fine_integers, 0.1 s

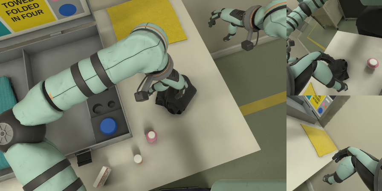R 708 -90 106, 14 10 -99, 81 57 17, 51, tips 12 7 105, 18 71 105, 3 71 105. L 495 105 137, -1 29 -96, 0 96 29, 68, tips 13 1 104, 18 -79 106, 3 -79 105. Base. Camera 283 148 666, 37 2 -93, -6 -100 -5
70826,-9032,10636,14108,27144,2373,5101,1246,749,10460,1771,7104,10540,305,7116,10481,49480,10510,13739,106,-30943,-4599,6786,1253,102,10448,1818,-7948,10572,326,-7941,10522,0,0,0

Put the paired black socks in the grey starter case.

70824,-9040,10639,14081,27166,2364,5075,1263,766,10443,1767,7055,10540,308,7085,10484,50224,8508,12400,-1848,-30969,-5617,7166,1253,292,10447,1816,-8184,10572,327,-8199,10521,-12,9,1
